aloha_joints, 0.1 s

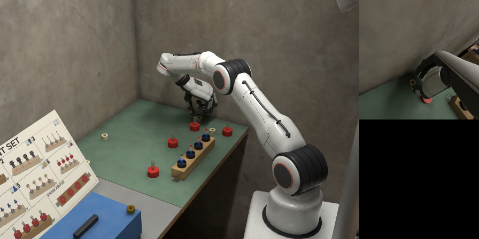R joints 44 58 52 -68 96 99, 485 -616 60, 8 -18 -98, -93 -37 0, 34, tips 21 39 177, 34 94 178, 9 94 178, -14 57 94, -31 55 85. Torso joints 568. Base. Camera 115 1012 959, 24 -84 -49, -96 -27 -1
[0.764, 1.009, 0.904, -1.178, 1.679, 1.731, 0.25, 0.021, 0.039, 0.177, 0.034, 0.094, 0.178, 0.009, 0.094, 0.178, -0.014, 0.057, 0.094, -0.031, 0.055, 0.085, 0.568, 0.000, 0.000, 0.000]

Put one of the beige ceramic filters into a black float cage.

[0.765, 1.014, 0.902, -1.178, 1.676, 1.733, 0.25, 0.022, 0.039, 0.177, 0.034, 0.093, 0.178, 0.009, 0.094, 0.178, -0.014, 0.058, 0.093, -0.030, 0.055, 0.085, 0.568, 0.000, 0.000, 0.000]
